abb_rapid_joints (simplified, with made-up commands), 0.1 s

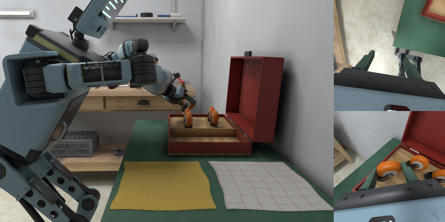R joints 127 -2 -104 85 -143 52 -116, 605 180 917, 71 45 -53, 65 -71 27, 63. L joints 145 79 -88 129 110 -106 53, 358 358 998, 0 0 -100, 0 -100 0, 79. Torso joints 341. Base. Camera 471 -1185 1150, 2 98 -19, 100 -2 0
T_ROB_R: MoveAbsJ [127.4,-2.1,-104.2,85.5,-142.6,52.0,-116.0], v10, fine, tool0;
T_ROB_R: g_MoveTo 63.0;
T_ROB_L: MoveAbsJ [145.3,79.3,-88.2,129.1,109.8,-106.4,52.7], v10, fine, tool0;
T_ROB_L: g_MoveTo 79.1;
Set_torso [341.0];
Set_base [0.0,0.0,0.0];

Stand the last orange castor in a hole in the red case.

T_ROB_R: MoveAbsJ [126.9,-1.4,-104.3,86.2,-144.1,51.9,-115.2], v30, fine, tool0;
T_ROB_R: g_MoveTo 52.0;
Set_base [-0.1,-0.1,0.0];
